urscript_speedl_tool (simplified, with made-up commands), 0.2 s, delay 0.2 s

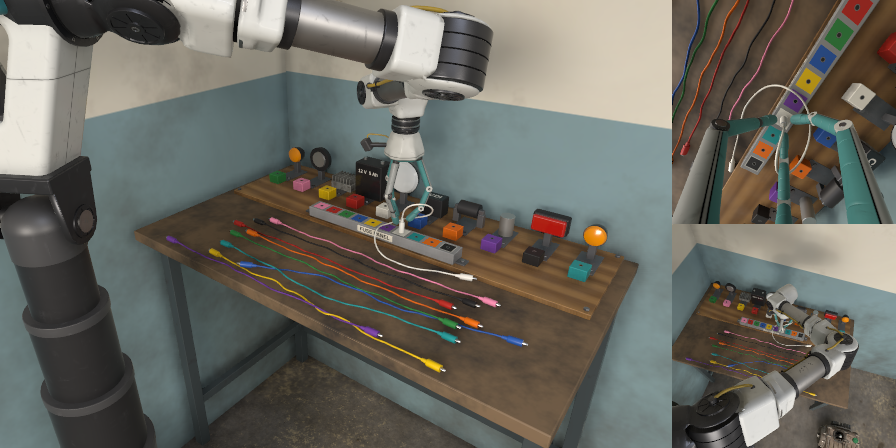R 143 529 1068, 0 100 0, 59 0 80, 24, tips 0 -19 200, 16 9 200, -16 9 199. Base. Camera 608, -1 46 89, 100 1 0

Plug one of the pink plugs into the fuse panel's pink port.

speedl(in_tool([-0.082, -0.038, -0.121, 0.05, -0.05, -0.31]), a=5)
rq_move(217)
set_thumb([0.000, 0.000, 0.000])
set_index([0.000, 0.000, 0.000])
set_middle([0.008, -0.002, -0.001])
set_base([0.000, 0.000, 0.00])
